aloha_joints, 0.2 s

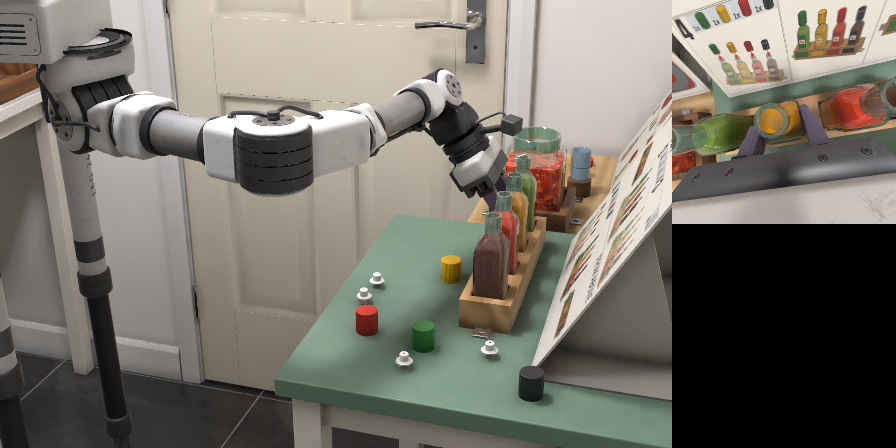R joints 34 92 -92 104 -122 80 81, 839 143 89, 56 -6 -83, -12 -99 0, 44. Torso joints 580. Base. Camera 892 -1272 712, -21 89 -41, 98 22 -3
[0.585, 1.606, -1.614, 1.813, -2.137, 1.399, 1.415, 0.40, 0.580, 0.000, 0.000, 0.000]

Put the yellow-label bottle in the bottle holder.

[0.579, 1.608, -1.609, 1.804, -2.123, 1.411, 1.416, 0.31, 0.581, 0.000, 0.000, 0.000]
